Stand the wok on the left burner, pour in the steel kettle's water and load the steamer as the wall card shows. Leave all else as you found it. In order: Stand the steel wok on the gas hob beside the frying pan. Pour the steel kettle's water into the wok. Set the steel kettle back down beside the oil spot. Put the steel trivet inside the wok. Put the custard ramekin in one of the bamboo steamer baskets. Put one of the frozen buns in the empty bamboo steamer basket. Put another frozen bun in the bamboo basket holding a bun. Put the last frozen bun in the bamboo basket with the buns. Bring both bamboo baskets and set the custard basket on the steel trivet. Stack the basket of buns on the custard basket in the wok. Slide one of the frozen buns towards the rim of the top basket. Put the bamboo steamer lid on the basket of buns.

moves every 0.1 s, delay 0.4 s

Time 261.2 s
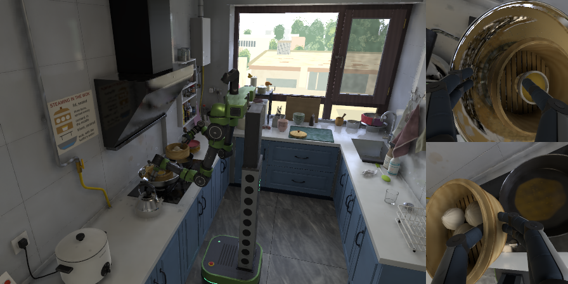C523 R433748819440579489533538587006t500488644i512508646m488514645e525747783 L387771730466591524523484596086t500554645i512451646m488451647e481745673

L507497519493506503500
L507498519493506503500
L507498519493506503500
L507498519493507503500
L507498519493507503500
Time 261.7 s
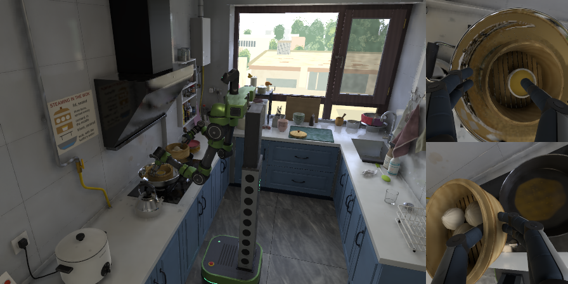C523 R433748819440579489533538587006t500488644i512508646m488514645e525747783 L389766737463591517530494595082t500550645i512451646m488451647e478743677

L507498519494506503500
L507498518494506502500
L507498515495505502500
L505498510496504501500
L503499504498502501500
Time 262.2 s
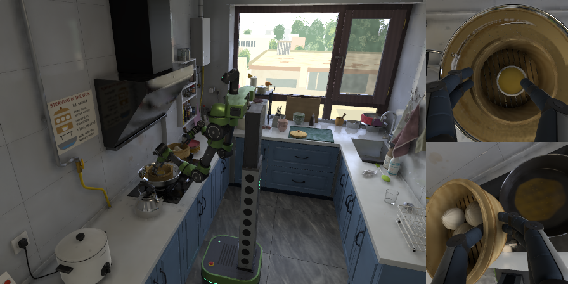C523 R433748819440579489533538587006t500488644i512508646m488514645e525747783 L391765745460591511539505592082t500550645i512451646m488451647e477742681

L501499501
hold
hold
hold
hold
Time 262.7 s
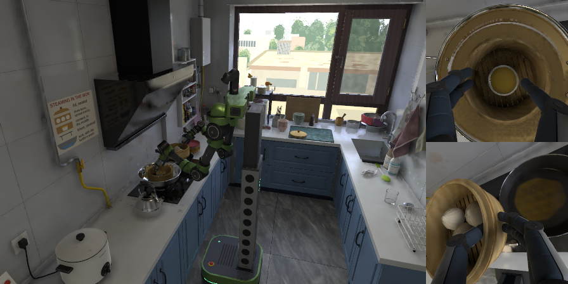C523 R433748819440579488533538586006t500488644i512508646m488514645e525747783 L393765749459591509544511589082t500550645i512451646m488451647e476741684

L500499498
hold
hold
hold
L501496495503499501500
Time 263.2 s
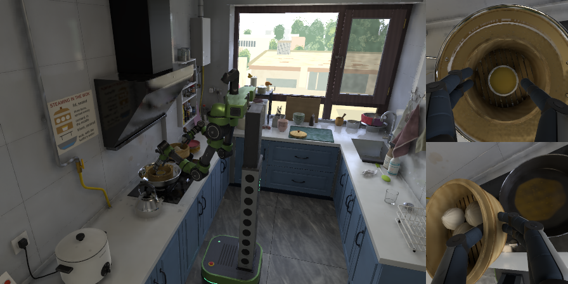C523 R433748819440579488533538586006t500488644i512508646m488514645e525747783 L393765749459591509544511589082t500550645i512451646m488451647e476741684

R501498498 L501491490506498501500
R497499491 L502484483511497502500
R491499483 L502478478516497503500
R483499472 L502474474519496504500
R477499464 L502471472521496505500
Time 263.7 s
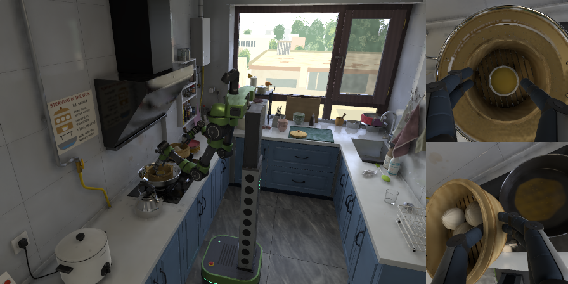C523 R433748819440579488533538586006t500488644i512508646m488514645e525747783 L393764748459590511543509590082t500550645i512451646m488451647e477742683

R473500458500499501500 L502470471521496505500
R472500456 L502470471521496505500
R471500455 L502471472521495504500
R472500455 L502471472521495504500
R471500455 L502471472522495504500
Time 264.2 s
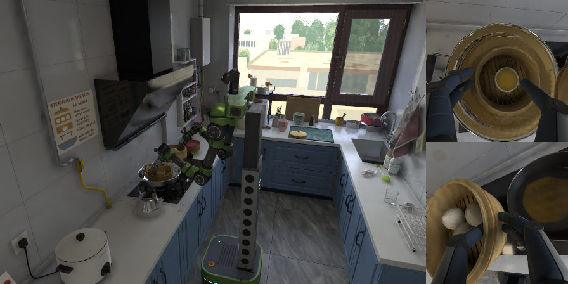C523 R425749808440580489533537587006t500488644i512508646m488514645e525748780 L393753739453583531538487592082t500550645i512451646m488451647e484745674

R472500455500499501500 L502471472522495505500
R472500456 L502472473521496505500
R473502457 L502474475519496504500
R476510463 L502479480515497504500
R481518470 L502485486511497503500
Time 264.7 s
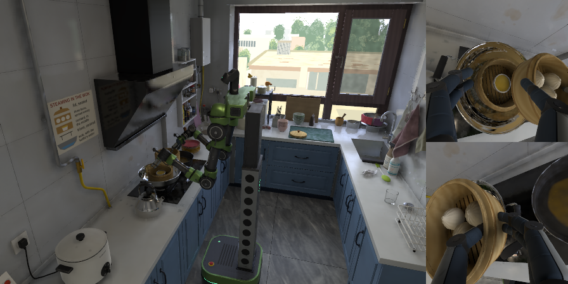C523 R412750790440580489532537587006t500488644i512508646m488514645e522747777 L393741728447567551533461586082t500550645i512451646m488451647e493748667

R489523481 L501490492507498502500
R495522490
R500515497
R501507499
hold
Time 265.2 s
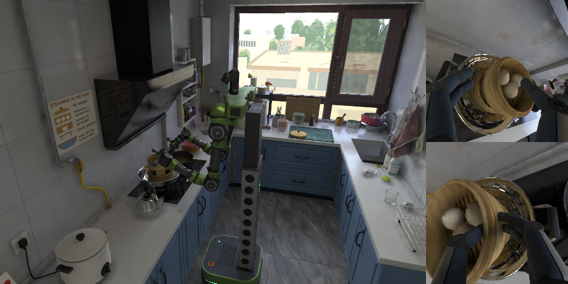C523 R402755776440580489532536588006t500488644i512508646m488514645e519747775 L393733720441553561531445577082t500550645i512451646m488451647e498748665

R501499500499500501500
hold
hold
hold
hold
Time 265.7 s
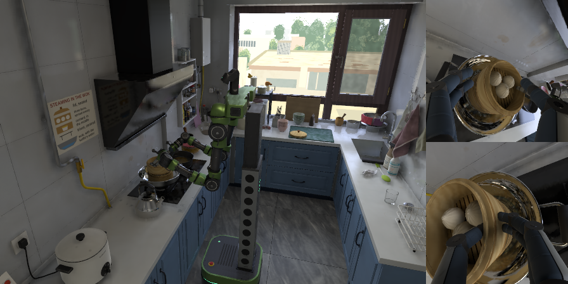C523 R401759775440579489532536588006t500488644i512508646m488514645e520747775 L393732720441552562531444577082t500550645i512451646m488451647e498748664

R501498500 L502499501
hold
hold
L502500500
Rt500527483i500481491
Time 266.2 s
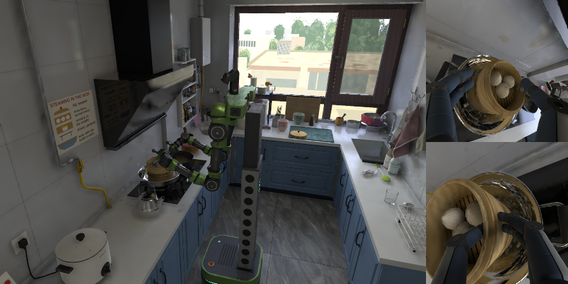C523 R401759775440579489531536588006t500488644i512508646m488514645e520747775 L393732720441552562531444577082t500550645i512451646m488451647e498748664

hold
hold
R502502501 L501499500
R503506501
R504508501
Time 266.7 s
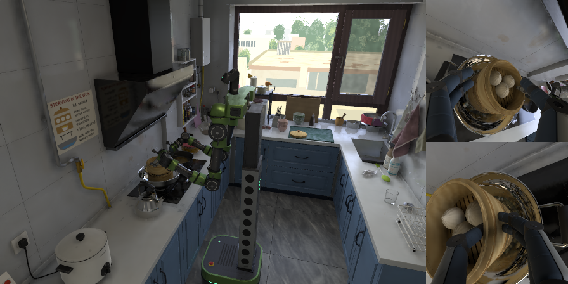C523 R401759775440579489531536588006t500488644i512508646m488514645e520747775 L393732720441552562531444577082t500550645i512451646m488451647e499748664

R503508501
R503506500
R502506500
R502505500
R501505500
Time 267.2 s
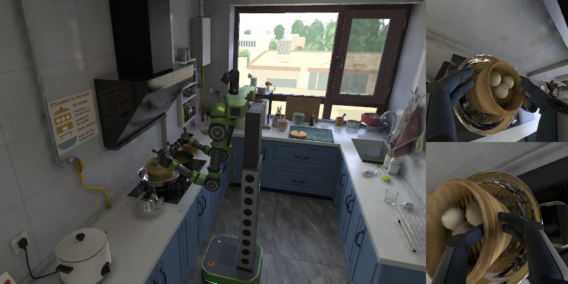C523 R402762775440579489531536588005t500488644i512508646m488514645e521747774 L393732720441552562531444577082t500550645i512451646m488451647e499748664

hold
hold
hold
R501501499501500500500
R501501498502500500500
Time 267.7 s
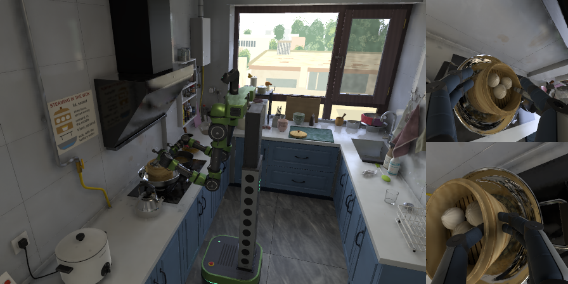C523 R402764776440579489531536588005t500488644i512508646m488514645e522748774 L393732720441552562531444577082t500550645i512451646m488451647e499748664

R501501497503500500500
R500501497502500499500
hold
hold
R501500500500500500500
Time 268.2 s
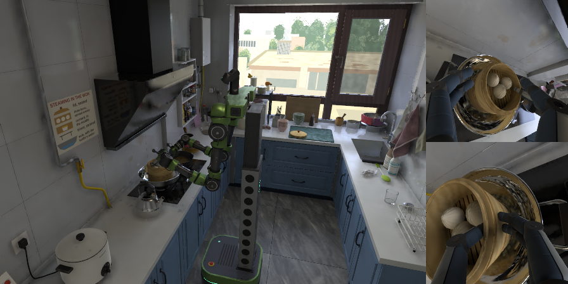C523 R402764775440579491531534589005t500488644i512508646m488514645e522748774 L393732720441552562531444577082t500550645i512451646m488451647e499748664

hold
hold
hold
R501499500
hold
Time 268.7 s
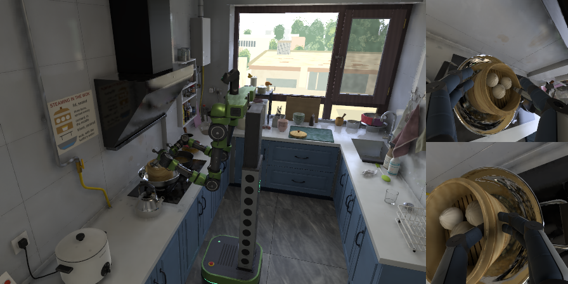C523 R402764775441580492532533589005t500489644i512508646m488514645e521747774 L393732720441552562531444577082t500550645i512451646m488451647e499748664

hold
hold
Rt500517492i500488495m500486494 Lt500494500i500505500m500505500
Rt500503499i500498499m500497499
Rt500499500i500501500m500501500 Lt500494500i500505500m500505500
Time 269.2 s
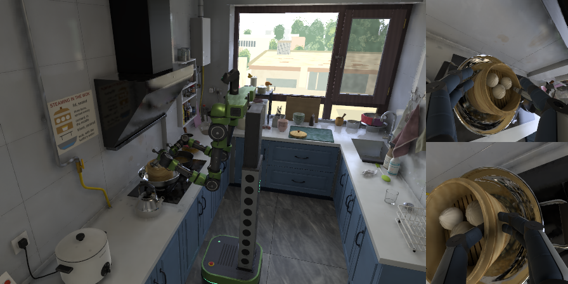C523 R402764775441580492532532589005t500489644i512508646m488514645e521748774 L393732720441552562531444577082t500550645i512451646m488451647e499748664

R501500500500500500500t500498500i500502500m500502500 Lt500495500i500505500m500505500
Rt500497500i500503500m500503500 Lt500494500i500505500
Rt500494500i500509500m500507500 Lt500498500i500502500m500501500
Rt500491500i500512500m500509501 Li500501500m500501500
Rm500506501 Lm500501500
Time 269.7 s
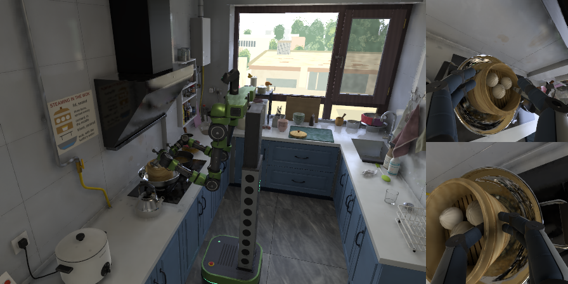C523 R402764775441580492532533589010t500486645i512510646m488515645e521747774 L393732720441552562531444577070t500544645i512457646m488457647e499748664

Rt500496500m500502501
Rt500498501
R502497500 L502500501499500499500
R504491500 L502501505497501496500
R507483501 L502502510493501493500
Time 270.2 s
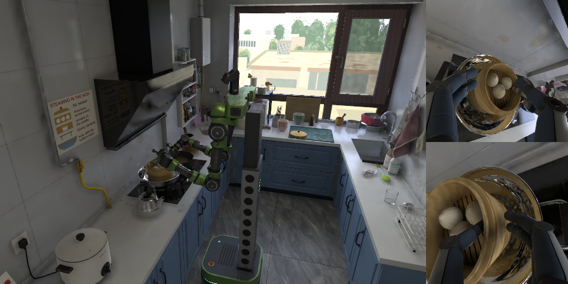C523 R402764775441580492532532589029t500477645i512522646m488523646e521747774 L393732720441552562531444577065t500541645i512459646m488459647e499748664

R510476501 L502503517489502489500
R512468502 L503505521486502486500
R514458502 L503505525484502484500
R517452504503499501500 L504506526482502483500
R522454508507499501500 L504506526482502483500
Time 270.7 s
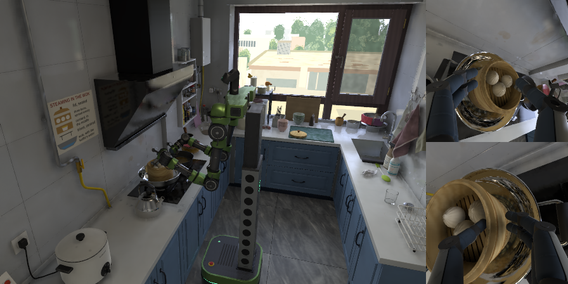C523 R403760775441580492532532589030t500476646i512523646m488523646e521748774 L393733723445560559529447580065t500541645i512459646m488459647e495748665

R527463513512498502500 L504506526482502483500
R529477516517498503500 L504507526482502482500
R529490518519497504500 L504507527482502482500
R527497518519497504500 L503507527482502482500
R524499516518497503500 L503507527482502483500
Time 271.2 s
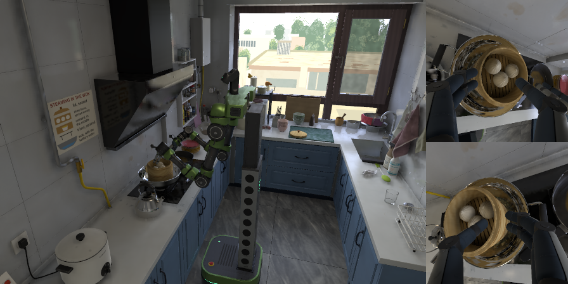C523 R411743777440580496530527591030t500476646i512523646m488523646e521747775 L395737733464583542521463591065t500541645i512459646m488459647e480744672

R519500512514498502500 L503507527482502483500
R513500508510499502500 L503508527483502483500
L503511526483502483500
R504499502 L503515523485502485500
R502499500501500500500 L503520515490501490500
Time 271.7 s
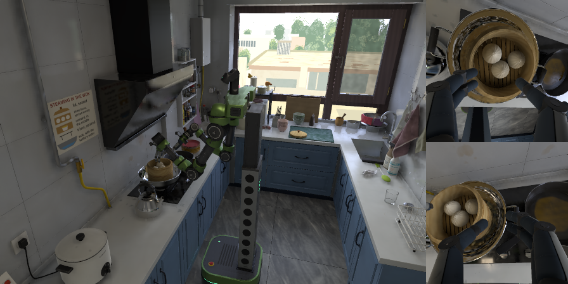C523 R421740785436576514526504596030t500476646i512523646m488523646e529748773 L397741744488598518517484597065t500541645i512459646m488459647e465736685

L502521507
L502515502498500498500
hold
L501502499
hold
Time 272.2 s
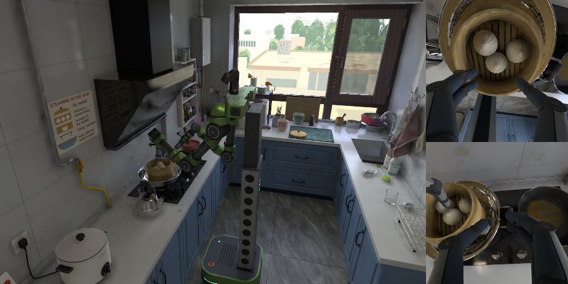C523 R423740786435574518526500597030t500476646i512523646m488523646e531749772 L398748752507600499517500599065t500541645i512459646m488459647e458729694

hold
hold
hold
R501500499
L501499498
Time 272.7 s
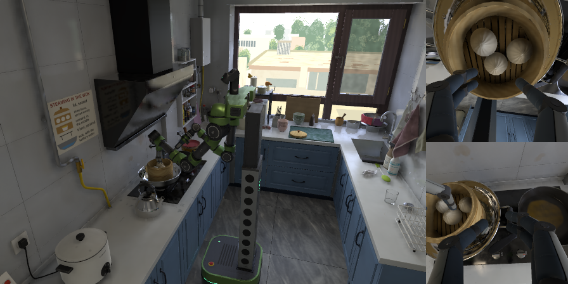C523 R423740786435574518526499597030t500476646i512523646m488523646e531749772 L398750752507600498517500598065t500541645i512459646m488459647e458729694

hold
hold
hold
L500507499
L500515499500500499500
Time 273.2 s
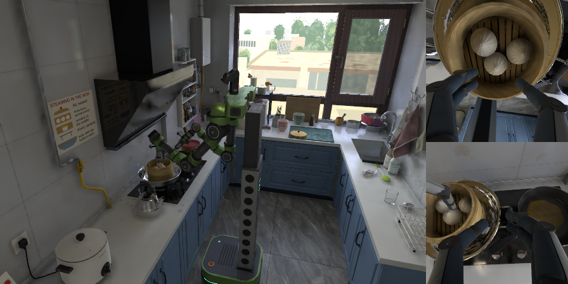C523 R423740786435574518526499597030t500476646i512523646m488523646e531749772 L398750752507600499517500598065t500541645i512459646m488459647e458729694

L501524499
L501528499500500498500
L501528498
L501525498
L501521499
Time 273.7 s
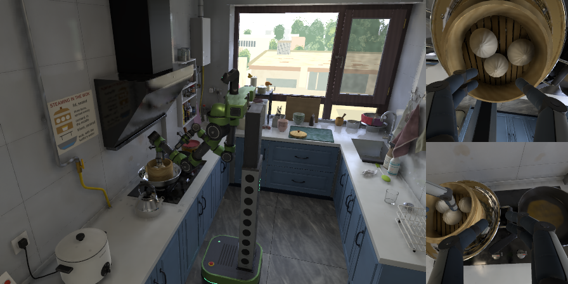C523 R423740786435574518526499597030t500476646i512523646m488523646e531749772 L398754752508600498517500598065t500541645i512459646m488459647e459730694

L501517499
L501511500
hold
hold
L501500499
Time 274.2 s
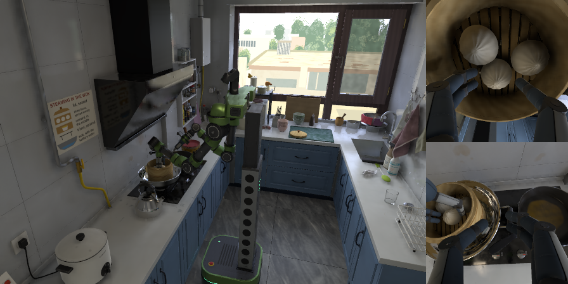C523 R423740786435574518526499597030t500476646i512523646m488523646e531749772 L398764752510600498517500598065t500541645i512459646m488459647e461731692

hold
hold
Lt500491500i500508500m500508500
Lt500488500i500512500m500512500
Lt500488500i500512500m500512500
